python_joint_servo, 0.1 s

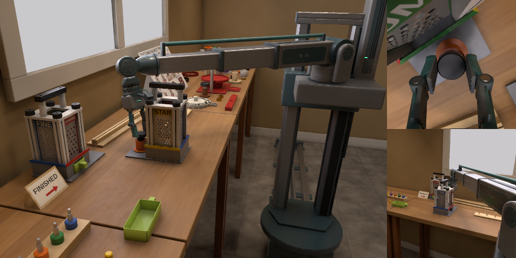R joints 54 89 214 214 14 -95 -115, 595 -670 79, 13 23 -96, 87 -49 0, 36. Torso joints 690. Base. Camera 1564 -239 508, -90 -22 -37, -24 97 2
arm.servo_j([0.951, 1.546, 0.214, 0.214, 0.242, -1.658, -2.002])
arm.gripper.move(0.036)
torso.move(0.690)
base.move(0.000, 0.000, 0.000)

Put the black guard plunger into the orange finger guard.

arm.servo_j([0.951, 1.533, 0.214, 0.214, 0.242, -1.644, -2.006])
arm.gripper.move(0.028)
